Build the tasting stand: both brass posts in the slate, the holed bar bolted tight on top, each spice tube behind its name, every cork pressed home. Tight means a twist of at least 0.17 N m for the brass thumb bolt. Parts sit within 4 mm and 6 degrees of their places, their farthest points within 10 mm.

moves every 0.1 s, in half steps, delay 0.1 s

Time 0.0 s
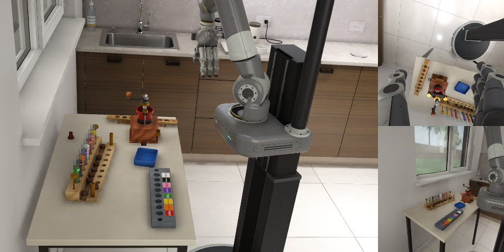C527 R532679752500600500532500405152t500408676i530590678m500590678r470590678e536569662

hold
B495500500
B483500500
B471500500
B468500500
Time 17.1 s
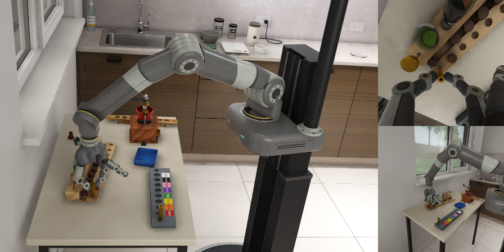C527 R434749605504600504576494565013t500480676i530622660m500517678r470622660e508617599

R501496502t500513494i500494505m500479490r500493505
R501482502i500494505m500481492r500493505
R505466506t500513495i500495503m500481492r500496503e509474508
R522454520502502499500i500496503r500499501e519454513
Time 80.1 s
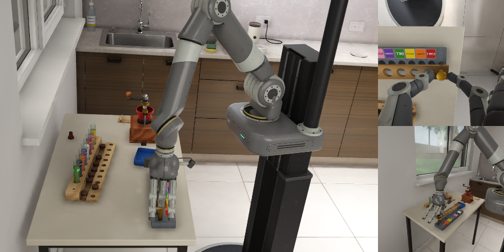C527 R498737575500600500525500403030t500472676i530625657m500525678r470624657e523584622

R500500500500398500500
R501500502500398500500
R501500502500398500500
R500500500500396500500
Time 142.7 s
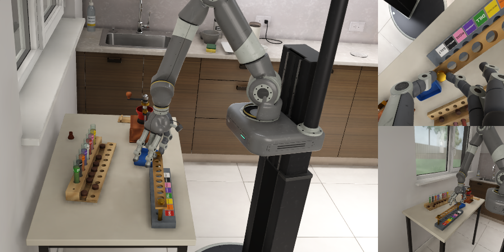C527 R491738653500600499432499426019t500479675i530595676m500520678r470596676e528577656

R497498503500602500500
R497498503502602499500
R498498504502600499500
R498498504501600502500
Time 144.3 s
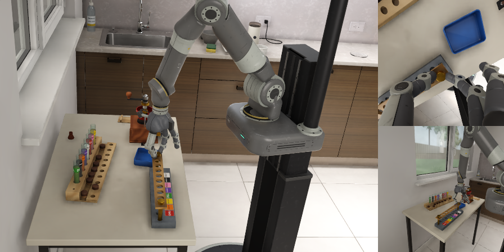C527 R490738653500600500558500582019t500478676i530595676m500520678r470596676e526582621

R500498500500504500500t500499500m500501500r500501500
R501496502t500498500m500502500r500501500
R500494500500494500500t500497500m500503500
R502496499500476500500t500497500
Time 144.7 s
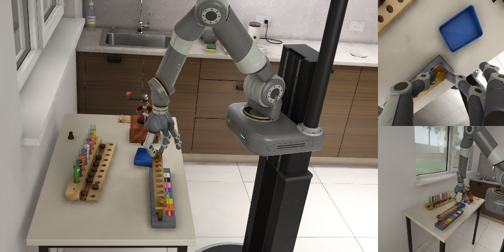C527 R490737654500600500563500578023t500475676i530595676m500522678r470596676e526583619

R501498502500454500500i500504498m500502500r500503498
R500500500500428500500i500515492m500502500r500516491
R500500500500406500500i500517491r500517490
R500500500500396500500t500499500i500516490r500516490
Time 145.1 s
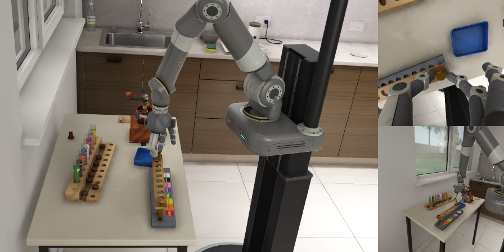C527 R490737653500600500524500597028t500473676i530604671m500524678r470606671e527581623

R500500500500396500500i500514490m500501500r500514490
R500500500500398500500i500512491r500511492
R500500500500398500500i500509493r500507494
R500498500499398498500
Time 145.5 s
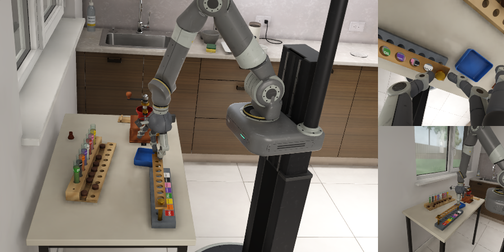C527 R490737653500600501438499579030t500472676i530623659m500525678r470623659e527578635

R501498502499398498500r500502498
R501500502500398500500r500504497
R500500500500398500500
R500500500500396500500r500502498
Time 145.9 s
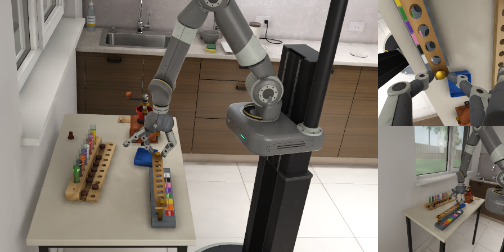C527 R490737654500600500402500521030t500472676i530624657m500525678r470624658e528577642

R500500500500396500500
R500500500500398500500
R500500500500398500500
R500500500499398498500
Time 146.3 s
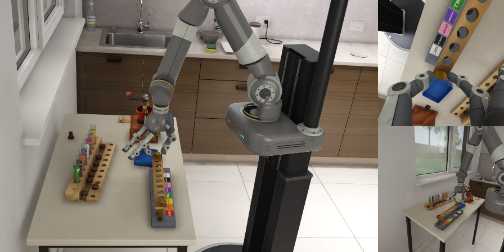C527 R490737653499600500417500444030t500472676i530624657m500526678r470625657e529577649

R501500502499398498500
R500500500500398500500
R500500500500398500500
R500500500500398500500
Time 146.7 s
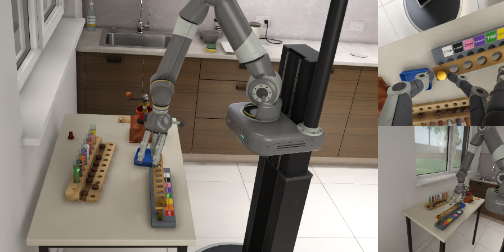C527 R490737653500600500483500401030t500472676i530624657m500526678r470625657e529577657

R500500500500398500500
R500500500500398500500
R500500500500398500500
R500500500500398500500
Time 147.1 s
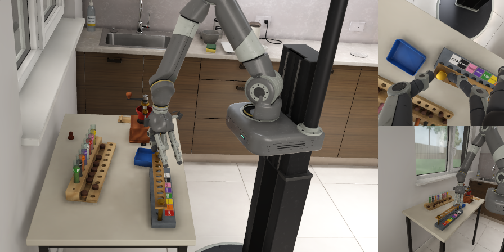C527 R490737653500600500559500419030t500472676i530624657m500526678r470625657e530578665

R500500500500400500500
R500500500500406500500
R500500500500418500500t500505500m500495500
R500502500500438500500t500506500
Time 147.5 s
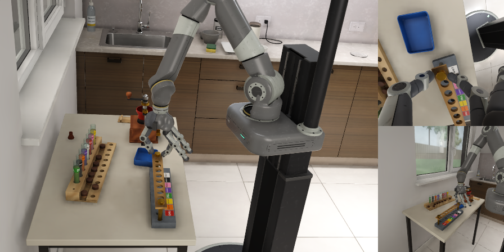C527 R490737653500600500598500481030t500472676i530624657m500525678r470625657e531580673

R500506500500458500500t500506500m500495500
R500504500500480500500t500506500m500494500
Rt500503499i500499501m500495498r500499501
R502500499500500500500t500507497i500495504m500488495r500494505
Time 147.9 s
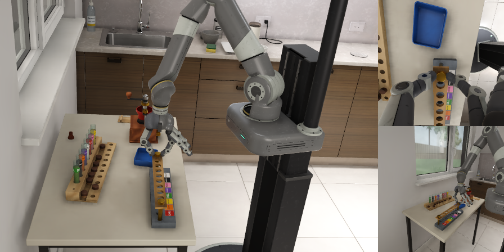C527 R490738654500600500600500508020t500478677i530624657m500522679r470625657e531581676

Rt500511495i500493506m500482492r500493506
Ri500492506r500492506
Rt500512496i500492506m500482494r500492506
Ri500492506r500492506
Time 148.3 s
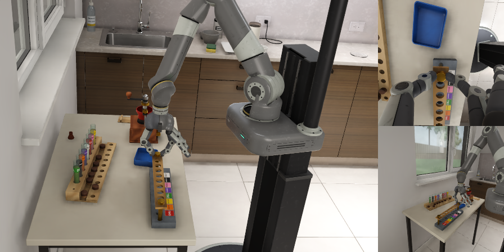C527 R490738654500600500600500508018t500478676i530616664m500520678r470617663e531581676

Ri500492505r500492505
R500500500500512500500t500518493i500492505m500473488r500492505
R500500500500534500500t500526488i500492505m500462480r500492505
R499500498500562500500i500492505r500492505
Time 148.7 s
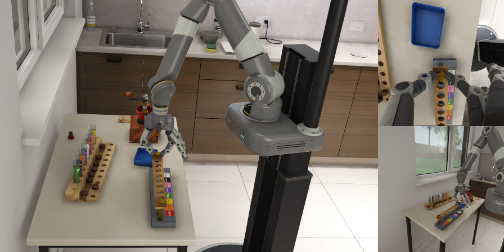C527 R490738654500600500600500500018t500479676i530607670m500520678r470607670e531581676

R499500498500588500500t500526488i500492504m500461480r500492505
R499500498500602500500m500461479r500494503
R499500498500606500500i500496502
R499498498501606502500i500497501
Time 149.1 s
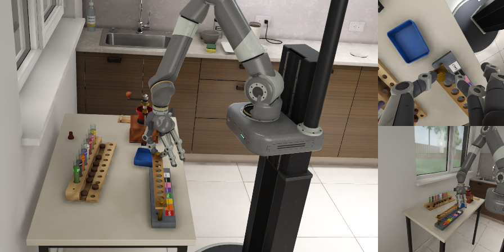C527 R491738654501600500578499437017t500479675i530598675m500520678r470598675e530580670

R497500500501608502500i500497501r500498501
R497500500500608500500
R496498501500606500500
R496498501501606502500
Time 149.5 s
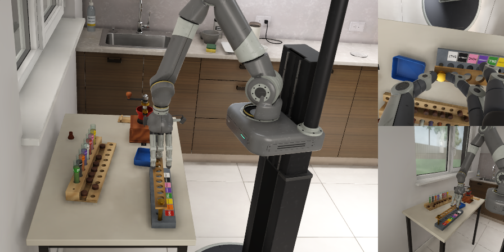C527 R491738653501600499507499400017t500479675i530595676m500520678r470596676e529578663

R496498501501608502500
R496498501501608502500
R495498504500606500500
R495498504500606500500
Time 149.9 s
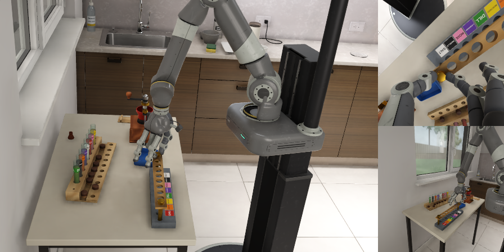C527 R491738653500600500432500427017t500479675i530595676m500520678r470596676e528577654

R495498504501608502500
R497498505501608502500
R497498505500608500500
R497498505500606500500
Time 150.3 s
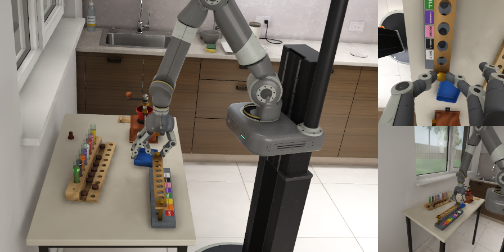C527 R490738653500600500400500501017t500479676i530595676m500520678r470596676e528577647

R500498506500606500500
R500498506500600500500
R500498506500586500500
R501498504502572499500
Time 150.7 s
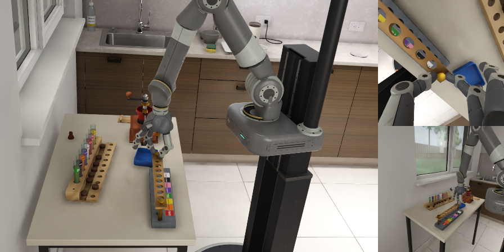C527 R490738653500600500429500570017t500479676i530595676m500519678r470596676e527578640

R501498504502564499500e499506464
R501498504500556500500
R501498504500550500500
R501498504500544500500
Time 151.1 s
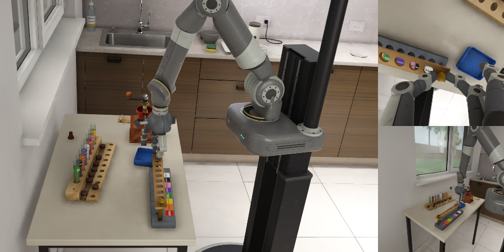C527 R490738653500600500468500595017t500479676i530595676m500519678r470596676e526579633

R503498503500540500500
R503498503500536500500
R503498503500532500500
R503498503500528500500
